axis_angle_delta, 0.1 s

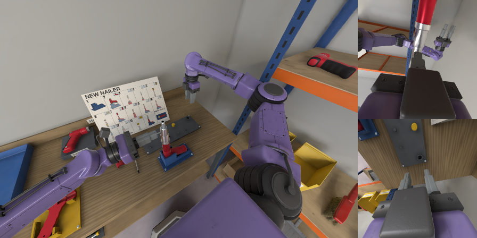R 553 -424 196, 0 0 -100, 100 -9 0, 38. L 387 -119 261, -6 -100 0, 100 -6 0, 0. Base. Head -34 46. Camera 117 -46 621, 57 -39 -72, -57 -82 0

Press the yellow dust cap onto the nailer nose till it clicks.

right position: 0.0 0.0 0.0
left position: 0.0 0.0 0.0; rotation: 0.38 0.55 0.75 0.5
base: 0.0 0.0 0.0
head: 0.1 -0.1
